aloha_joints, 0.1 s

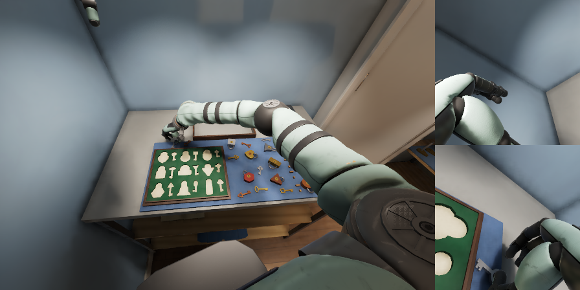R joints 79 30 -85 59 101 -40 7, 620 -41 35, 0 0 -100, 69 72 0, 11, tips 14 22 91, 15 54 92, 5 36 63. L joints 150 42 -102 83 133 -100 100, 479 28 515, 13 15 -98, -98 -10 -15, 81, tips 13 10 103, 18 -89 104, 3 -90 105. Torso joints 288. Base. Head -22 45. Camera 111 -31 563, 60 -27 -76, -38 -93 3
[2.618, 0.731, -1.781, 1.452, 2.313, -1.750, 1.754, 1.00, 0.013, 0.010, 0.103, 0.018, -0.089, 0.104, 0.003, -0.090, 0.105, 1.384, 0.524, -1.485, 1.023, 1.758, -0.693, 0.126, 0.13, 0.014, 0.022, 0.091, 0.015, 0.054, 0.092, 0.005, 0.036, 0.063, 0.288, 0.000, 0.000, 0.000, -0.388, 0.780]

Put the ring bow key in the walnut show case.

[2.618, 0.731, -1.781, 1.452, 2.313, -1.750, 1.754, 1.00, 0.013, 0.010, 0.103, 0.018, -0.089, 0.104, 0.003, -0.090, 0.105, 1.345, 0.492, -1.461, 0.968, 1.777, -0.686, 0.040, 0.07, 0.014, 0.025, 0.091, 0.015, 0.049, 0.092, 0.005, 0.036, 0.063, 0.288, 0.000, 0.000, 0.000, -0.387, 0.780]
